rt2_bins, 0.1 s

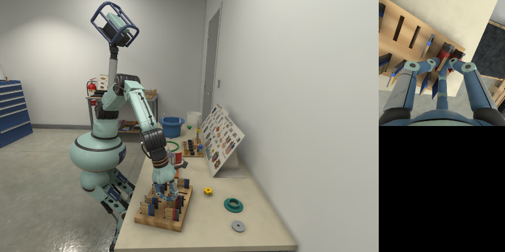R 391 -540 101, 26 -6 -96, -24 -97 0, 2, tips 0 -13 145, 6 5 143, -5 5 144. Base. Camera 407 -1137 612, 7 94 -33, 100 -6 5

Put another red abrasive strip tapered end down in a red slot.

0 129 135 144 126 133 146 252 128 127 129 129 128 129 128 128 128 128 128 128
